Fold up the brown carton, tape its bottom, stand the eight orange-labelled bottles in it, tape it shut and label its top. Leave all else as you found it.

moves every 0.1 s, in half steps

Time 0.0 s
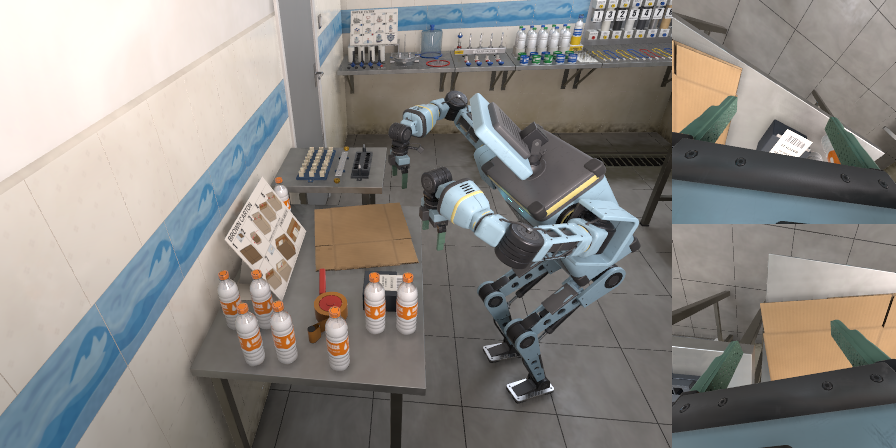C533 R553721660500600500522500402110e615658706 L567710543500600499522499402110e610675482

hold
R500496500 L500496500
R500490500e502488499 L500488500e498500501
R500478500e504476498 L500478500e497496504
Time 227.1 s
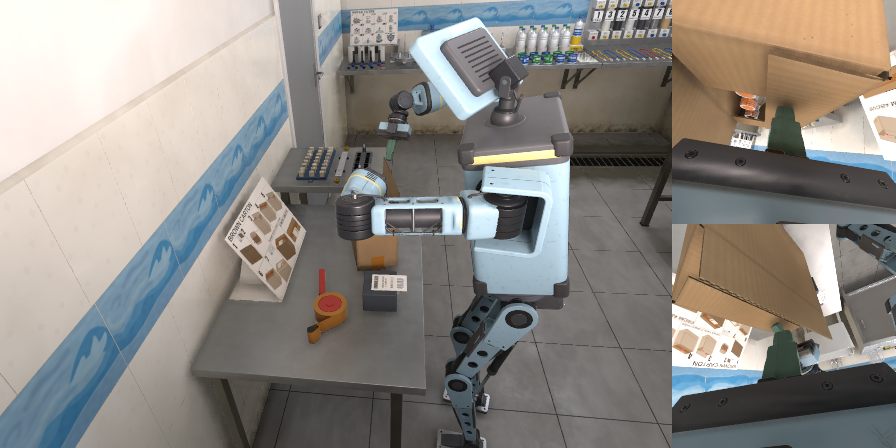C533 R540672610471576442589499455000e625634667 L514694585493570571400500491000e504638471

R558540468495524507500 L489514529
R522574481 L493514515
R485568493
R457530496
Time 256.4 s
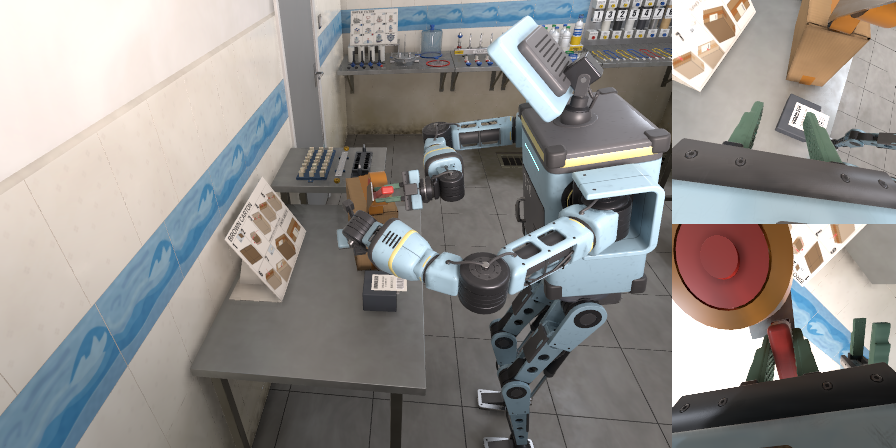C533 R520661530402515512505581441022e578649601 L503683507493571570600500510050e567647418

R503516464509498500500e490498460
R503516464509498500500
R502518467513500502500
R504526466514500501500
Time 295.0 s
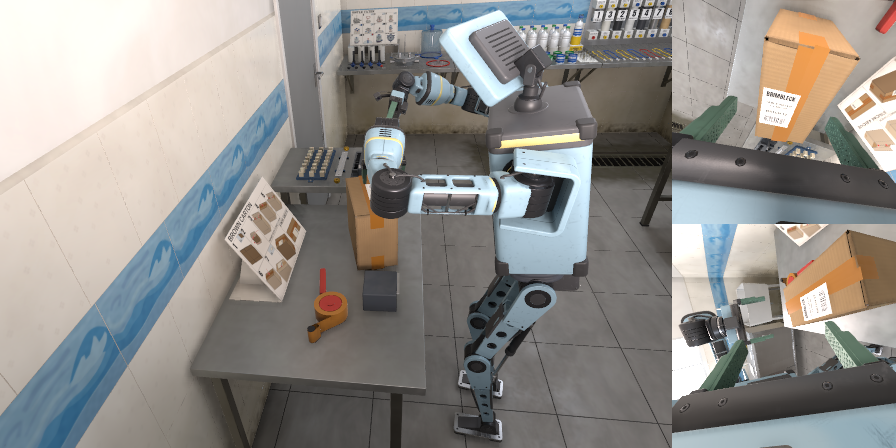C533 R539651636465550421497584554104e631646684 L529670576496594534401500489110e526629481

hold
hold
L500500500
hold
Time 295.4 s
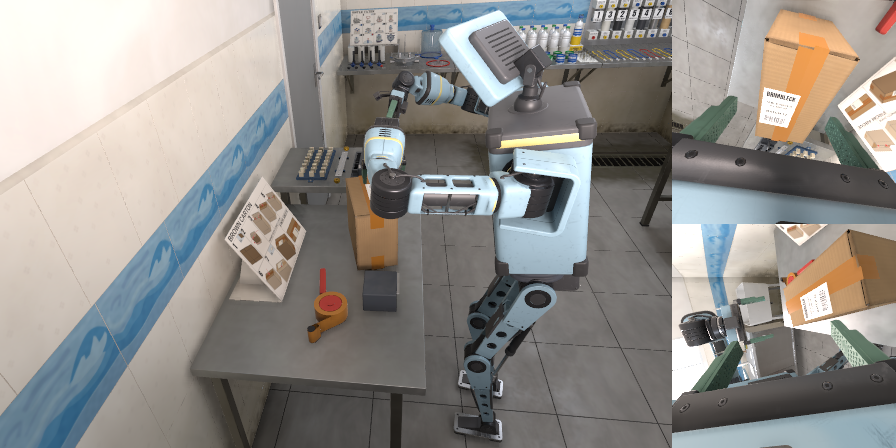C533 R539651636465550421497584554110e631646684 L529670576497594534401500489110e526629481

hold
hold
R500500500
hold
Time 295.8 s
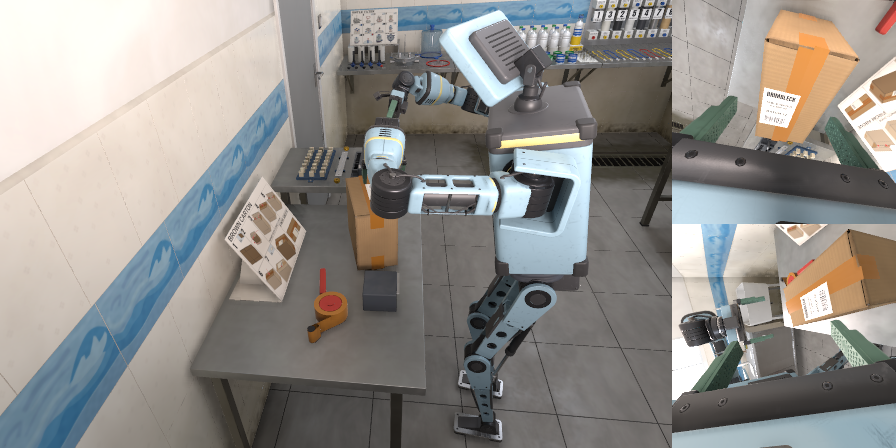C533 R539651636465550421497584554110e631646684 L529670576497594534401500489110e526629481

hold
hold
hold
hold
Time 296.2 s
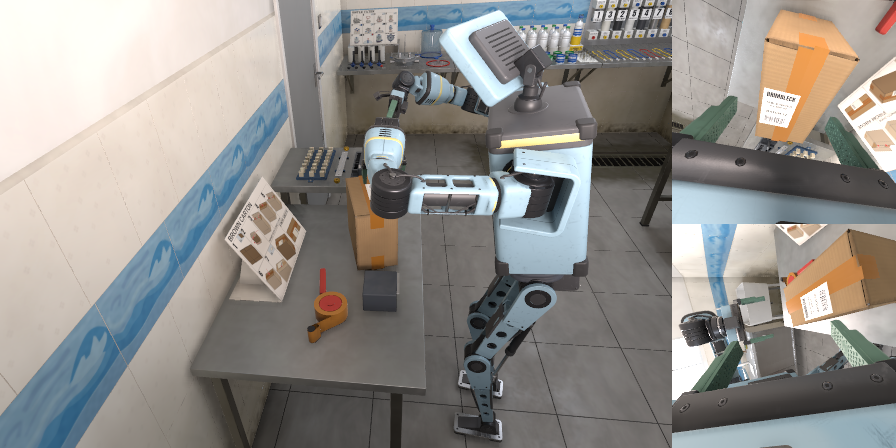C533 R539651636465550421497584554110e631646684 L529670576497594534401500489110e526629481

done
